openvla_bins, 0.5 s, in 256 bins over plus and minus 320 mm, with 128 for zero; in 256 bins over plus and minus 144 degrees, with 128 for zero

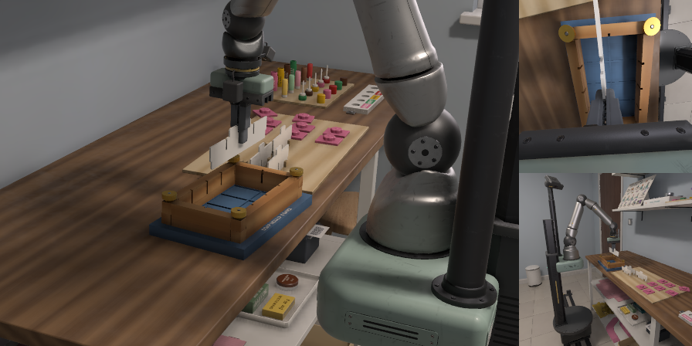R -37 -71 1533, -4 93 36, 89 20 -40, 2. Base. Camera 639, 4 -93 -36

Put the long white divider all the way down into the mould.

126 150 124 128 129 128 0 128 128 128
